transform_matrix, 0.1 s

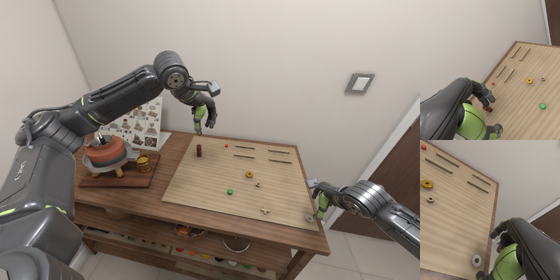R 576 -116 94, -1 10 -100, 100 8 0, 44, tips 15 7 120, 15 89 124, 6 44 75, -10 40 66, -21 39 59. L 516 280 327, -1 0 -100, -100 10 1, 40, tips 15 -19 125, 24 -74 125, 6 -74 125, -10 -40 66, -22 -39 59. Base. Head 28 36. Camera 102 42 621, 72 38 -58, 47 -89 0
right matrix: -0.075 0.997 -0.011 0.576 0.992 0.076 0.097 -0.116 0.097 -0.004 -0.995 0.094; gripper: 0.044; thumb: 0.015 0.007 0.120; index: 0.015 0.089 0.124; middle: 0.006 0.044 0.075; ring: -0.010 0.040 0.066; little: -0.021 0.039 0.059
left matrix: -0.097 -0.995 -0.007 0.516 -0.995 0.097 0.003 0.280 -0.003 0.008 -1.000 0.327; gripper: 0.040; thumb: 0.015 -0.019 0.125; index: 0.024 -0.074 0.125; middle: 0.006 -0.074 0.125; ring: -0.010 -0.040 0.066; little: -0.022 -0.039 0.059
base: 0.000 0.000 0.000
head: 0.484 0.621

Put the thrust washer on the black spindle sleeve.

right matrix: -0.043 0.999 -0.007 0.579 0.976 0.044 0.215 -0.122 0.216 0.003 -0.976 0.059; gripper: 0.030; thumb: 0.016 0.017 0.106; index: 0.016 0.077 0.108; middle: 0.006 0.044 0.074; ring: -0.010 0.041 0.066; little: -0.021 0.040 0.059
left matrix: -0.097 -0.995 -0.007 0.516 -0.995 0.097 0.004 0.280 -0.004 0.008 -1.000 0.327; thumb: 0.015 -0.019 0.124; little: -0.021 -0.039 0.059
